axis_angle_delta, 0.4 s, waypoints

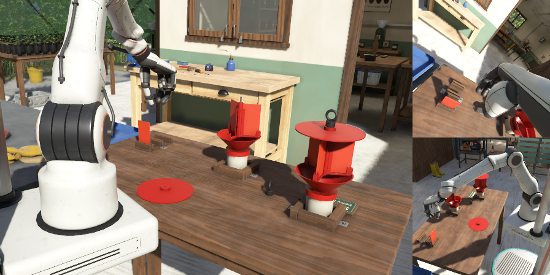R 560 517 1068, 6 0 -100, 97 23 6, 26, tips 21 43 177, 34 90 178, 9 90 178, -14 57 94, -31 55 84. Base. Camera -193 -709 1392, 60 74 -31, 78 -62 4

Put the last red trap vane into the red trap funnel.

position: -2.1 3.8 -4.3; rotation: 0.22 0.08 0.97 3.5; gripper: 2.6; index: 0.0 0.0 0.0; ring: 0.0 0.0 0.0; little: 0.1 0.0 0.0
base: 0.0 0.0 0.0
